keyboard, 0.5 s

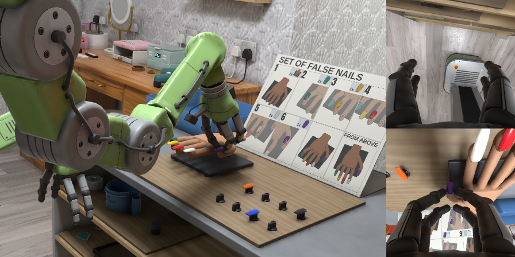R 108 397 1192, 28 90 33, -65 -7 76, 13, tips 18 -15 147, 18 14 147, -18 12 145, -18 -8 145. L -268 563 1135, -1 100 -1, 72 0 -69, 126, tips 18 74 147, 18 -74 147, -18 -74 147, -18 74 147. Base. Camera 1246, 2 29 96, 100 -7 0

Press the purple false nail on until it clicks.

R> r8 s1 i2 j2 z5 thumb 0 -2 0 index 0 2 0 middle 0 3 1 ring 0 -6 1
